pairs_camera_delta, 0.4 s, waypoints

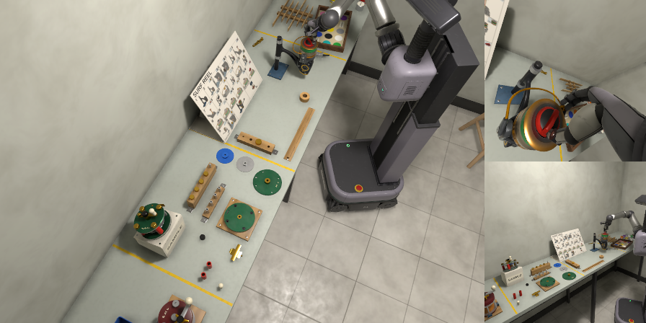R 308 -561 1766, 0 50 87, -34 -82 47, 47, tips 11 9 105, 20 69 105, 5 69 105, -8 34 56. Base. Camera 1515, 0 -50 -87

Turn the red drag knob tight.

position x=-12 y=+4 z=-2 rotation rx=+0.0 ry=+0.0 rz=+0.1 grip=+1 thumb thumb_x=+5 thumb_y=-1 thumb_z=+0 index index_x=+0 index_y=+0 index_z=+0 middle middle_x=+0 middle_y=+0 middle_z=+0 ring ring_x=+0 ring_y=+0 ring_z=+0 | base forward=+0 left=+0 turn_left=+0.0
